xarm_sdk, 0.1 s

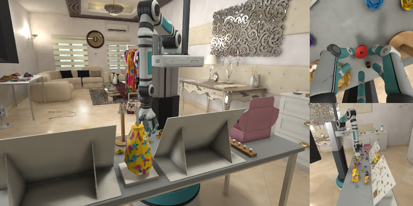R 307 -275 72, 0 0 -100, -100 -7 0, 60, tips 0 -38 146, 36 -12 147, 22 31 147, -22 31 147, -36 -12 146. Base. Camera 1229 -603 493, -90 37 -24, 38 92 1
arm.set_servo_cartesian([307.2, -275.0, 71.8, 179.9, 0.2, -86.0])
arm.set_gripper_position(322)
arm.move_thumb(0.0, -37.9, 146.3)
arm.move_index(36.1, -11.7, 146.9)
arm.move_middle(22.4, 30.8, 146.7)
arm.move_ring(-22.2, 30.7, 146.5)
arm.move_little(-36.1, -12.0, 146.4)
base.move(0.0, 0.0, 0.0)

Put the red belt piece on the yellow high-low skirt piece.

arm.set_servo_cartesian([306.6, -274.5, 50.7, 179.8, 0.2, -86.0])
arm.move_thumb(0.0, -38.0, 146.3)
arm.move_index(36.1, -11.8, 146.9)
arm.move_middle(22.6, 31.5, 146.8)
arm.move_ring(-22.1, 30.5, 146.5)
arm.move_little(-35.5, -11.9, 146.3)
base.move(0.0, -0.2, 0.0)
